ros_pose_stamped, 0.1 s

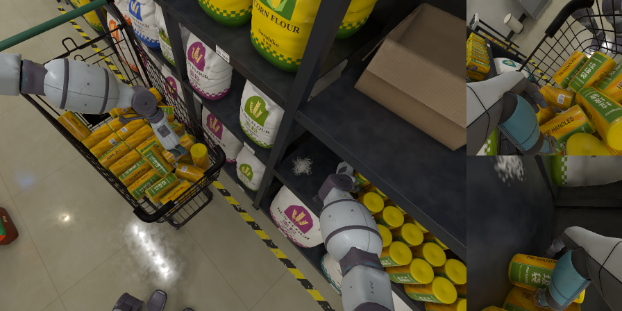R 899 -543 768, 26 -77 -58, 94 34 -3, 50, tips 21 21 153, 30 93 155, 6 90 154. L 698 200 803, 33 9 -94, 44 87 23, 60, tips 21 -17 153, 29 -98 154, 6 -98 155. Base. Camera 349 -226 1675, 42 19 -89, 44 -90 2
right_pose: {position: {x: 0.8985, y: -0.5426, z: 0.7683}, orientation: {x: 0.503, y: 0.733, z: -0.273, w: 0.367}}
right_gripper: {position: 0.0496}
right_thumb: {thumb_x: 0.0208, thumb_y: 0.0212, thumb_z: 0.1531}
right_index: {index_x: 0.0296, index_y: 0.0929, index_z: 0.1545}
right_middle: {middle_x: 0.0059, middle_y: 0.0895, middle_z: 0.1544}
left_pose: {position: {x: 0.6977, y: 0.1998, z: 0.8030}, orientation: {x: 0.244, y: 0.955, z: 0.084, w: 0.149}}
left_gripper: {position: 0.0600}
left_thumb: {thumb_x: 0.0214, thumb_y: -0.0173, thumb_z: 0.1532}
left_index: {index_x: 0.0294, index_y: -0.0976, index_z: 0.1545}
left_middle: {middle_x: 0.0057, middle_y: -0.0979, middle_z: 0.1546}
base: {forward: 0.0000, left: 0.0000, turn_left: 0.000}

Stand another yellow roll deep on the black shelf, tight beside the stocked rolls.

right_pose: {position: {x: 0.8987, y: -0.5427, z: 0.7673}, orientation: {x: 0.503, y: 0.734, z: -0.274, w: 0.366}}
right_gripper: {position: 0.0350}
right_thumb: {thumb_x: 0.0227, thumb_y: 0.0451, thumb_z: 0.1483}
right_index: {index_x: 0.0294, index_y: 0.0784, index_z: 0.1519}
right_middle: {middle_x: 0.0061, middle_y: 0.0815, middle_z: 0.1520}
left_pose: {position: {x: 0.7016, y: 0.2019, z: 0.7905}, orientation: {x: 0.238, y: 0.955, z: 0.088, w: 0.151}}
left_gripper: {position: 0.0601}
left_thumb: {thumb_x: 0.0214, thumb_y: -0.0178, thumb_z: 0.1532}
left_index: {index_x: 0.0294, index_y: -0.0978, index_z: 0.1545}
left_middle: {middle_x: 0.0057, middle_y: -0.0971, middle_z: 0.1545}
